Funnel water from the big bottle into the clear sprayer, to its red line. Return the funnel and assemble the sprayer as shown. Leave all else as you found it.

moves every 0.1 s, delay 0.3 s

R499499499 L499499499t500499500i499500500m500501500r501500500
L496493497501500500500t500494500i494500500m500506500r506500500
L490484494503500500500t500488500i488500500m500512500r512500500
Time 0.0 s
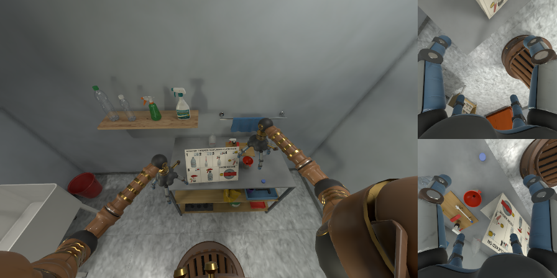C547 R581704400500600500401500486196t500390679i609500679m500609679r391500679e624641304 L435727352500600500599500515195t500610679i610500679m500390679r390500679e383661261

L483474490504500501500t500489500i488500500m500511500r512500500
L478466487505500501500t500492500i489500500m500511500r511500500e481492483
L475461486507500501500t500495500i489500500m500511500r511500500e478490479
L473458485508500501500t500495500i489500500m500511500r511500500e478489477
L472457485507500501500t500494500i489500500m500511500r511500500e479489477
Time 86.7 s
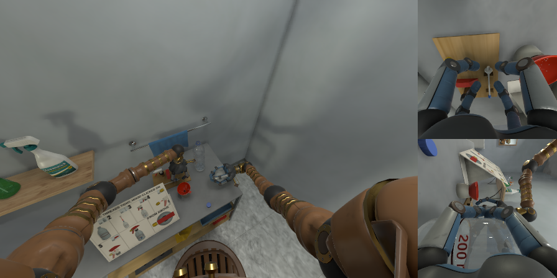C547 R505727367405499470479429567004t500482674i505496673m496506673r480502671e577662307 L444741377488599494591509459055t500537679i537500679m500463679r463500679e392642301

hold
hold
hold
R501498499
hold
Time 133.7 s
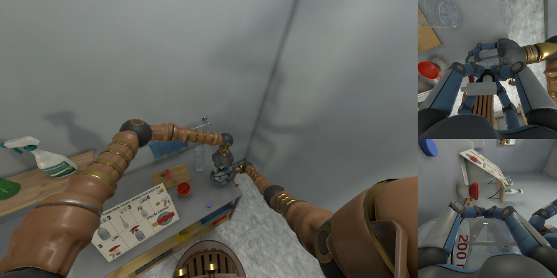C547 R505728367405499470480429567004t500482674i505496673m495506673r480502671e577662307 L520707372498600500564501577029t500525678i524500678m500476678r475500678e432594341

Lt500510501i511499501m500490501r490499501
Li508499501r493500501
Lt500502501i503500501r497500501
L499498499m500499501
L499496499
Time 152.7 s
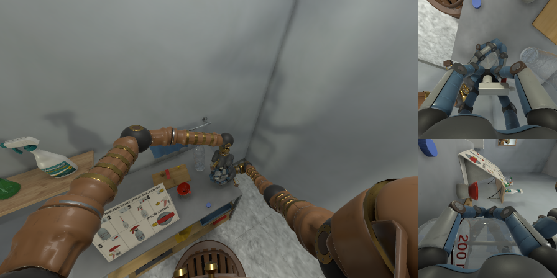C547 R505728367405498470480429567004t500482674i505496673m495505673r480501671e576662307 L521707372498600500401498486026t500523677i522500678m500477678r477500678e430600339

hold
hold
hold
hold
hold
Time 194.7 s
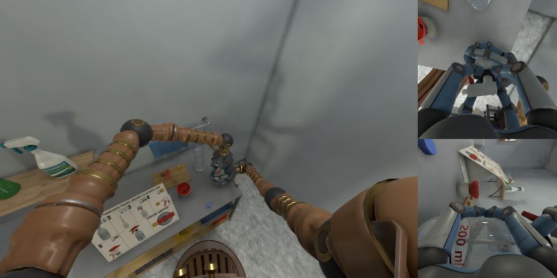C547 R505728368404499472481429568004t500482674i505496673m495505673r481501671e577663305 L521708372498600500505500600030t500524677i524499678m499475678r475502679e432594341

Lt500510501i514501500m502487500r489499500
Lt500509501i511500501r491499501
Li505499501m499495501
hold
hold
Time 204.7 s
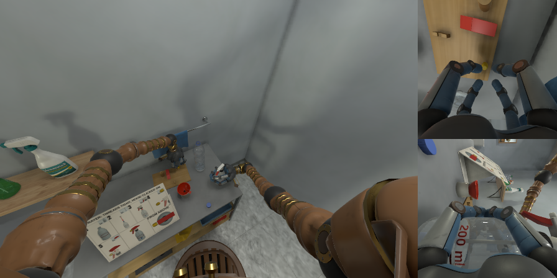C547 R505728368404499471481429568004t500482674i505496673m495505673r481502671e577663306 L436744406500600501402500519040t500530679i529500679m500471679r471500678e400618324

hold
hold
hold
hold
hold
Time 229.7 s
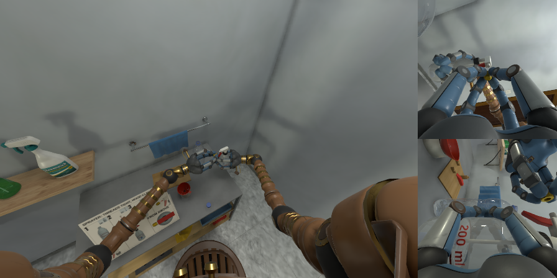C547 R512706392400504506502430572004t500482674i505496673m495505673r481502671e583671288 L508678378587500550475413543013t500517678i516500678m500485679r483500678e396670251

Lt500488493i483500490m501517490
hold
hold
hold
hold
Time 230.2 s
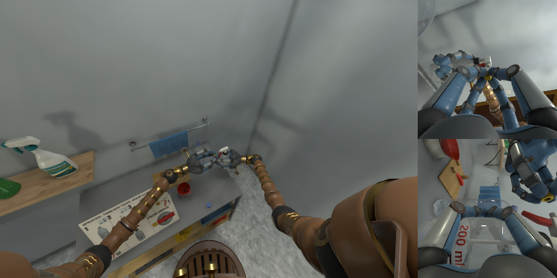C547 R512706392400504506502430572004t500482674i505496673m495505673r481502671e583671288 L508678378587500550475413543013t500517678i516500678m500485679r483500678e396670251

hold
hold
hold
hold
hold
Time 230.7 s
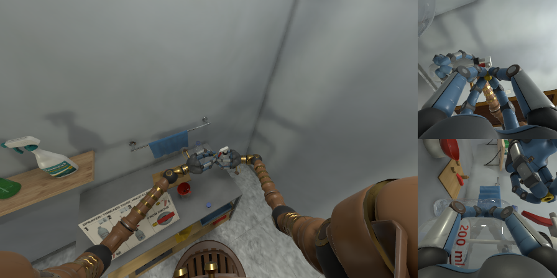C547 R512706392400504506502430572004t500482674i505496673m495505673r481502671e583671288 L508678378587500550475413543012t500517678i516500678m500485679r483500678e396670251

hold
hold
hold
hold
hold
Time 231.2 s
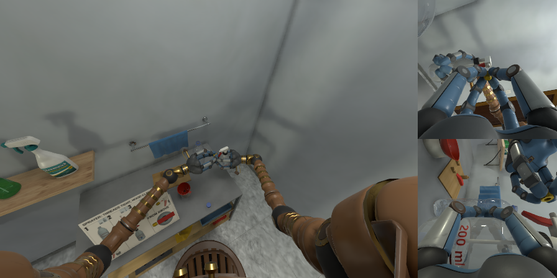C547 R512706392400504506502430572004t500482674i505496673m495505673r481502671e583671288 L508678378587500550475413543012t500517678i516500678m500485679r483500678e396670251

hold
hold
L501498500
L502498501
L503498502
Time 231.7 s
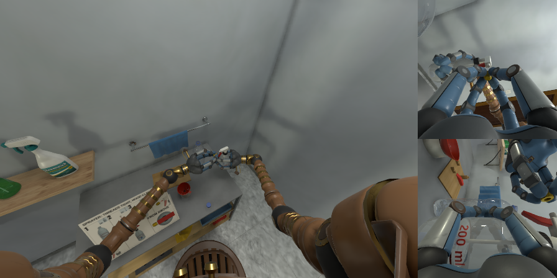C547 R512706392400504506502430572004t500482674i505496673m495505673r481502671e583671288 L508678378587500550475413543012t500517678i516500678m500485679r483500678e396670251

L503498503
L504498502500501500500
L503498502
L503498502
L503498502
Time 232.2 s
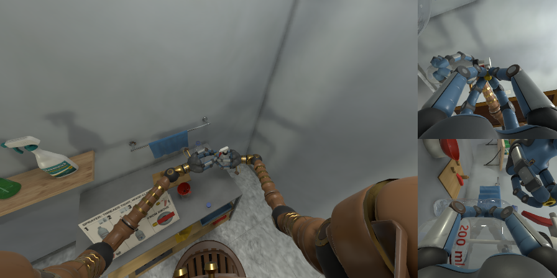C547 R512706392400504506502430572004t500482674i505496673m495505673r481502671e583671288 L510678379587500550475413544012t500517678i516500678m500485679r483500678e397670253

L503498502
L503498502
L504499502
L505499501r516500491
L504499501
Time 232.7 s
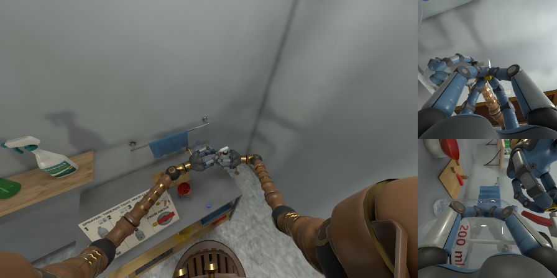C547 R512706392400504506502430572004t500482674i505496673m495505673r481502671e583671288 L512677381587500549476413544012t500517678i516500678m500485679r483500678e398670256

L504499501
L503499500
L502499500
hold
L502499499
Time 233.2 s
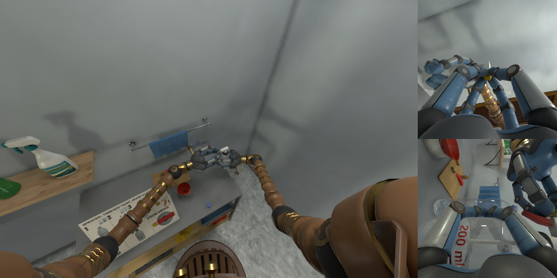C547 R512706392400504506502430572004t500482674i505496673m495505673r481502671e583671288 L514677383587500549476413544012t500517678i516501678m500485679r484500678e400670258

L502499500
L502499500
R500499499500500499500 L499499498
hold
R499498498
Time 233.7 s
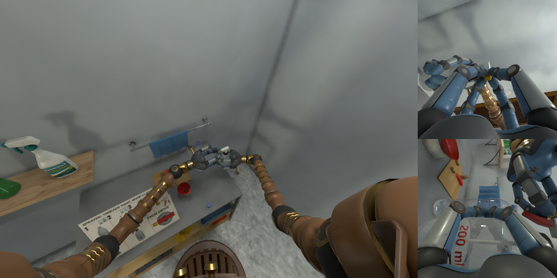C547 R512706392400503506502431572004t500482674i505496673m495505673r481501671e583671288 L515677384587501549476413544012t500517678i516501678m500485678r484500678e400670259

hold
hold
hold
hold
L500499499
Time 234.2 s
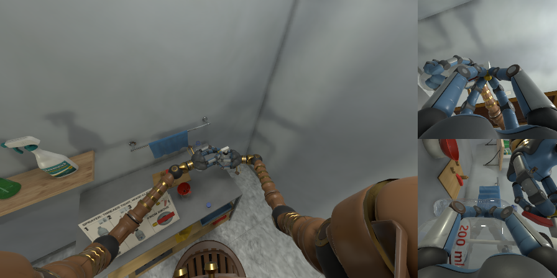C547 R512706392400504506502431572004t500482674i505496673m495505673r481502671e583671288 L515677383587501549476413544012t500517678i516500678m500485678r484500678e400670259

hold
hold
hold
hold
hold
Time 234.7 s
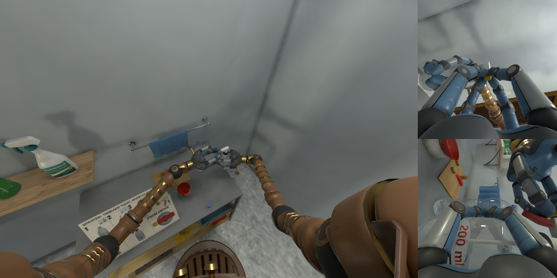C547 R512706392400504506502431572004t500482674i505496673m495505673r481502671e583671288 L515677383587501549476413544012t500517678i516500678m500485678r484500678e400670259

hold
hold
hold
hold
hold
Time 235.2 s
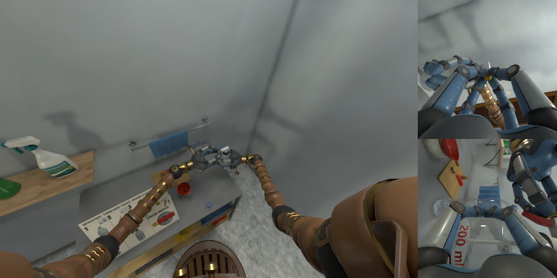C547 R512706392400504506502431572004t500482674i505496673m495505673r481502671e583671288 L515677383587501549476413544012t500517678i516500678m500485678r484500678e400670259

hold
hold
hold
hold
hold
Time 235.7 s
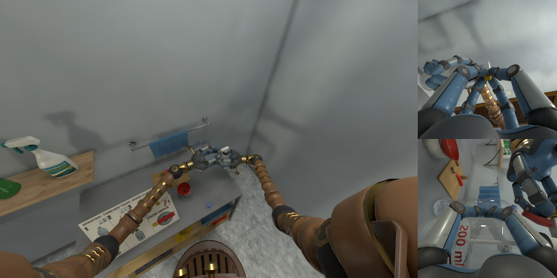C547 R512706392400504506502431572004t500482674i505496673m495505673r481502671e583671288 L515677383587501549476413544012t500517678i516500678m500485678r484500678e400670259

hold
hold
hold
hold
Lm500517490r516502491
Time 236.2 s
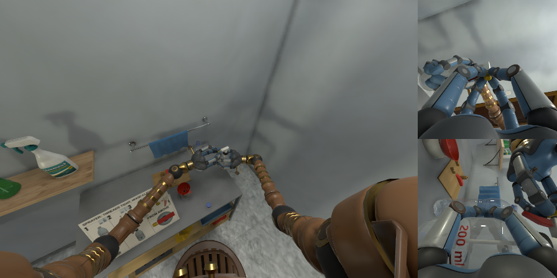C547 R512706392400504506502431572004t500482674i505496673m495505673r481502671e583671288 L515677383587501549476413544012t500517678i516500678m500485678r484500678e400670259

hold
hold
hold
hold
L501499499511500506500
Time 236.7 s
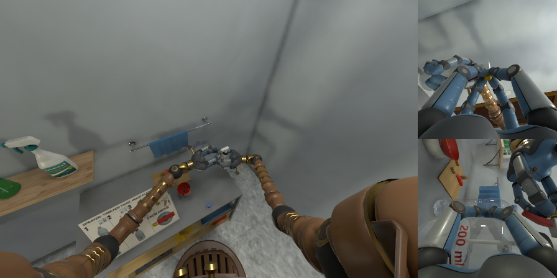C547 R512706392400504506502431572004t500482674i505496673m495505673r481502671e583671288 L515677383587501549476413544012t500517678i516501678m500485678r484500678e400670259

L501500499524501513500
L501500499534501519500
L501499499540501523500e514506496
L500499499543501524500
L499500499543501524500e513504497
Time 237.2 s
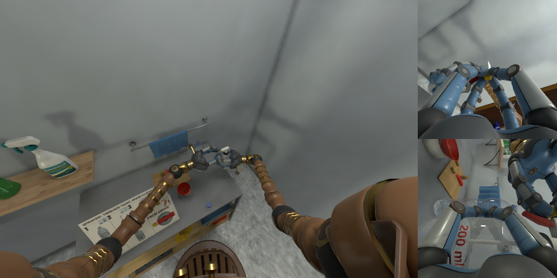C547 R512706392400503506502431572004t500482674i505496673m495505673r481501671e583671288 L515677384587500549489403521012t500517678i516501678m500485678r483501678e403671257

L500500499542501523500
L500500499542501523500e511503498
L500500498542501524500
L500500499542500524500e507502499
L500500499542501523500i484500491r516500491
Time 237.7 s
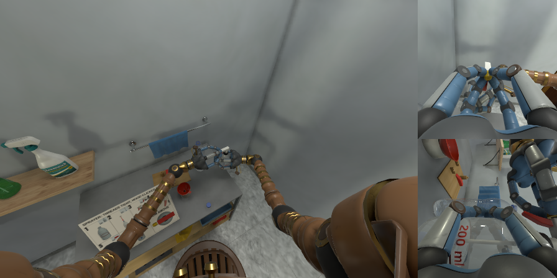C547 R512706392400503506502431572004t500482674i505496673m495505673r481501671e583671288 L515677384588501548531422445012t500517678i516501678m500485678r484501678e411674254

L500500499542501523500
L500500499542501524500e505501500
L499500499542501524500
L499500499542501524500e503501501
L500500499542500524500e502501501
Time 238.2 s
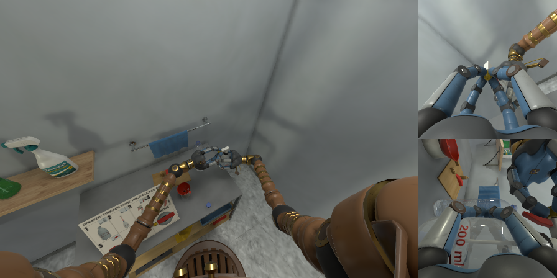C547 R512706392400503506502431572004t500482674i505496673m495505673r481501671e583671288 L515677384587502549548503413012t500517678i516501679m500485678r484500678e416676252

L499500499542500523500
L499500499541501523500
L500500498540501523500e501499502
L500500498540501523500
L499500499540500523500i483500490m499517490e501500501
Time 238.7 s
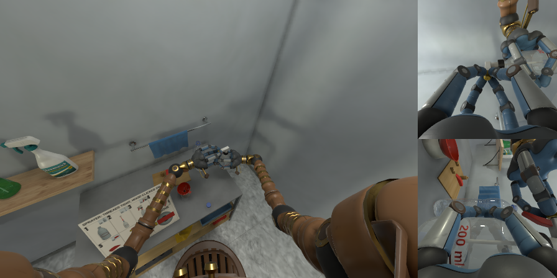C547 R512706392400503506502431572004t500482674i505496673m495505673r481501671e583671288 L515677384587502549530576443012t500517678i516501679m500485678r484500678e419677251

L500500499540500522500
L500500498540501522500
L499500498540501523500e500500502
L499500498540500523500
L499500499540500522500
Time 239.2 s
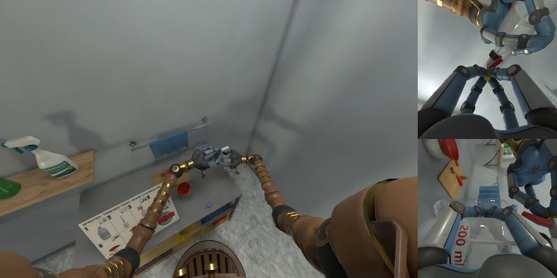C547 R512706392400503506502431573004t500482674i505496673m495505673r481501671e583670288 L515677384587502550489598515012t500517678i516500678m500485678r484500678e421678250

L500500498540501522500e499499503
L500500498538501521500
L499500499533500518500
L499500498523500513500
L499499498511500506500e494499504
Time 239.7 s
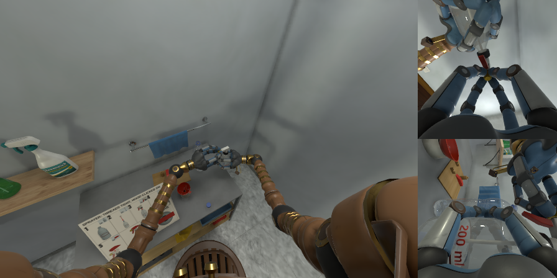C547 R512706392400503506502431573004t500482674i505496673m495505673r481501671e583671288 L516677384587501550456549575012t500517678i516500678m500485678r484500678e423678249

hold
L499500499500500500500
hold
hold
hold
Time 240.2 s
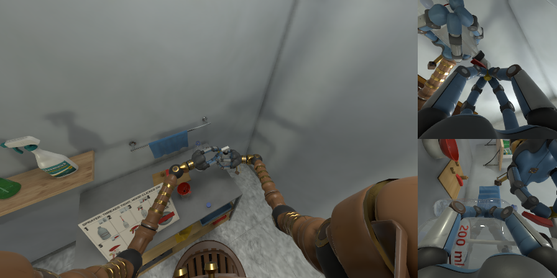C547 R512706392400503506502431573004t500482674i505496673m495505673r481501671e583671288 L516677384587501550450510586012t500517678i516500678m499485678r484500678e423678249

hold
L499499498
hold
hold
hold
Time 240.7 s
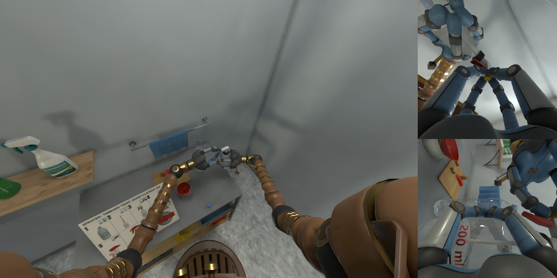C547 R512706392400503506502431573004t500482674i505496673m495505673r481501671e583671288 L516677384587501550450510586012t500517678i516500678m499485678r484500678e423678249

hold
Lt500493497i490500495m501511495r510500495
Lt500499499i498500499m500502499r502500499
Lt500501500i501500500m500499500r499500500
Lt500502500i501500500m500499500r499500500
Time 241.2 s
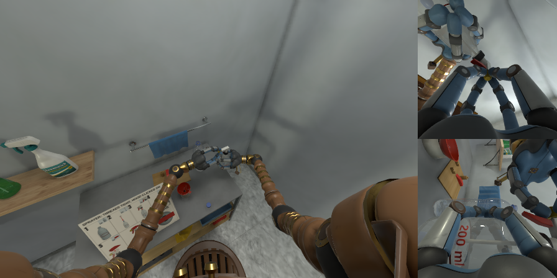C547 R512706392400503506502431573004t500482674i505496673m495505673r481501671e583671288 L516677384587501550450510586013t500517678i516500678m499485678r484500678e423678249

L499499498i502500499m500498499r498500499
Lt500503499i503500499m500498499r498500499
Lt500504500i507500500m500493500r494500500
Li506500501r495500501
Lt500503501
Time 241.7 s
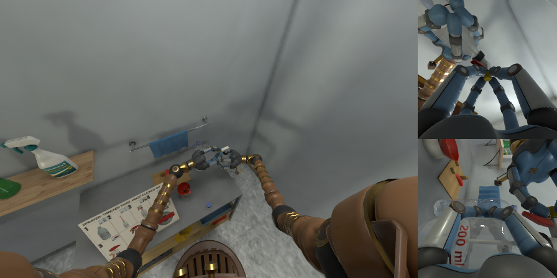C547 R512706392400503506502431572004t500482674i505496673m495505673r481501671e583671288 L515677384587501550450511586018t500519678i518500678m500482679r481500678e423678249

Li503500501
L498500497i503500501
L496499496
L495499496496500498500i503500501
L494499495485500492500i500500501
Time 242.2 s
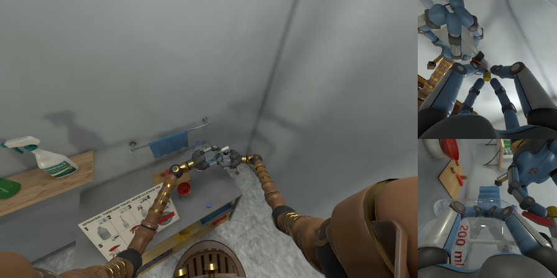C547 R512706392400504506502431572004t500482674i505496673m495505673r481501671e583671288 L515677384587501550450511586029t500524679i523500678m499475679r476500679e423678249

L494499495474500485500e497500499
L497498497466500481500i499500500e494499502
L499499498462500479500
L499499498461500478500e494498504
L499499498461499478500
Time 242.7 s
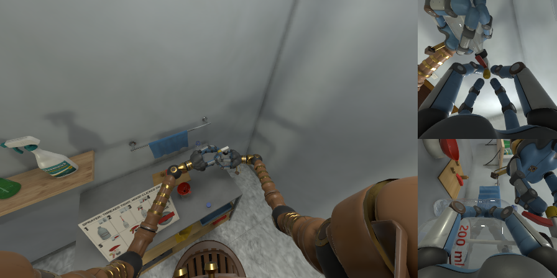C547 R512706392400504506502431572004t500482674i505496673m495505673r481501671e583671288 L513677383587501550454543578029t500524679i525500680m499475679r476500679e424678247

L499499498460499478500e494499504
L499499498459500477500
L498499498460500477500e494498504
L499499498460499477500
L499499498460499477500e495499503
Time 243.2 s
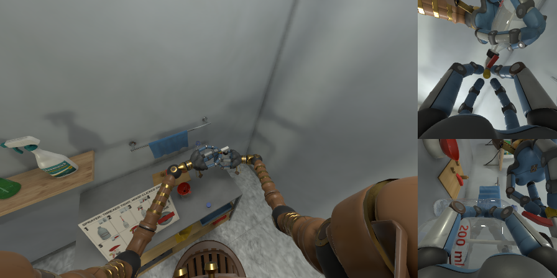C547 R512706392400504506502431572004t500482674i505496673m495505673r481501671e583671288 L513677383587502549486597521029t500524679i524500679m499475679r476500679e422678248

L500499497460499477500
L499499498459499477500
L499499498459500477500e493498505
L499499498459500477500
L498499498459499477500e494498504
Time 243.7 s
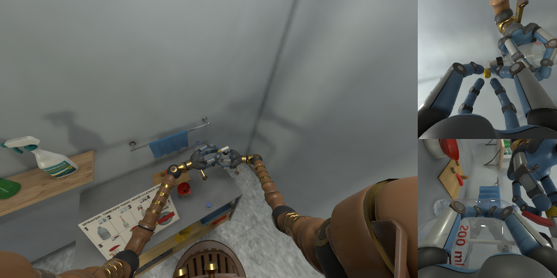C547 R512706392400504506502431572004t500482674i505496673m495505673r481501671e583671288 L513677383587502549525585453029t500524679i524500679m499475679r476500679e421678248

L499499498459499477500
L499499498459499477500e494498504
L500499497459499477500
L499499498459499477500e493498504
L499499498459499477500
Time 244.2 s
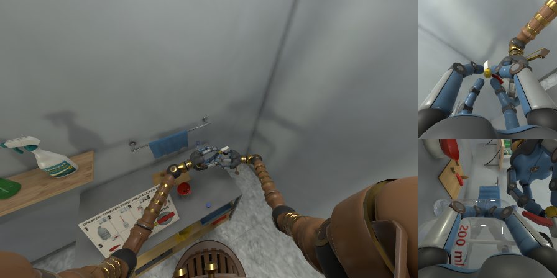C547 R512706392400504506502431572004t500482674i505496673m495505673r481501671e583671288 L513677383587502549549500413029t500524679i524500679m499475679r476500679e418677249

L499499498461499477500e492497505
L499499498467499480500
L500499498475500486500
L501499499487500493500
L502499500t500496500i495500500m501504500r504500500
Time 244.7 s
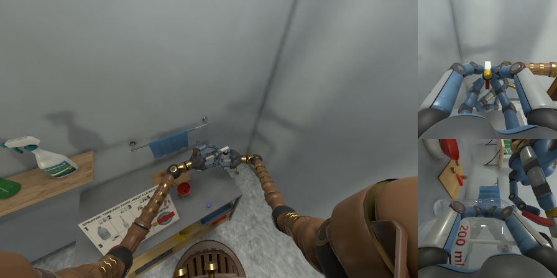C547 R512706392400504506502431572004t500482674i505496673m495505673r481501671e583671288 L513677383587502549532423446029t500524679i524500679m499475679r476500679e414676250

L503499501t500495500i494500500m501505500r505500500
L504499500t500495500m500506500r506500500
Lt500495500i494500500m500506500r506500500
Lt500495500i494500500m500506500r506500500
L499499499t500499500i494500500m500506500r501500500
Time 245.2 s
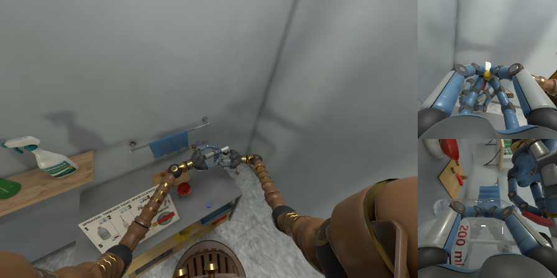C547 R512706392400504506502431572004t500482674i505496673m495505673r481501671e583671288 L515677384587502549524412460022t500520679i520500679m500479679r479500679e413676252

Lt500498499i496500498m500504498r505500498
Lt500493495i490500493m500510493r512500493
Lt500488493i484500489m500515490r519500489
Lt500487493i482500489m500518489r520500488
Lm500517490
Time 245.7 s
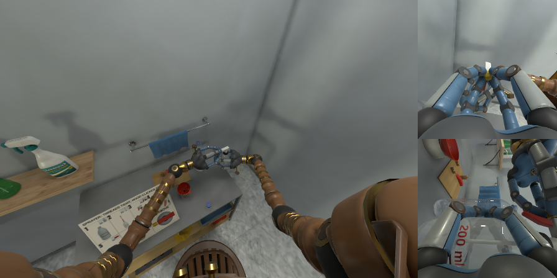C547 R512706392400504506502431572004t500482674i505496673m495505673r481501671e583671288 L515677384587502549524412460015t500518680i516500681m500483680r482500680e414676253

hold
R500499499501500500500 Lr519501489
hold
L499499498505500503500
L499499498516500509500
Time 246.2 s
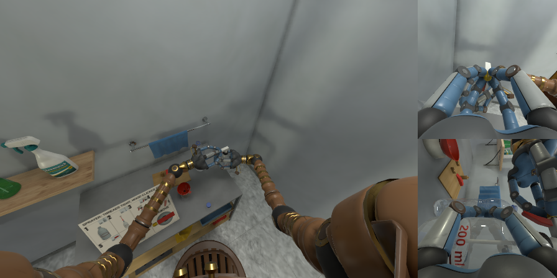C547 R512706392400504506502431572004t500482674i505496673m495505673r481501671e583671288 L515677384587502549524412460013t500516679i516500679m500484679r483499679e414676253

L499499498527500515500
L499498498535500519500e505501500
L499498498539501521500
L499499499540501522500
L499499499540501522500e504501501
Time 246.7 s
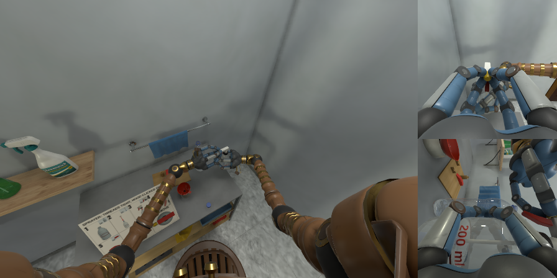C547 R512706392400504506502430572004t500482674i505496673m495505673r481501671e583671288 L515677384587502549538433436013t500516679i515499679m499484679r483500679e416676252

L499498498540500523500
L499498498540500523500e502501500
R499498498 L499498497540501522500
L499499497540501522500i483502490r519499488e502500501
L499499498540501522500
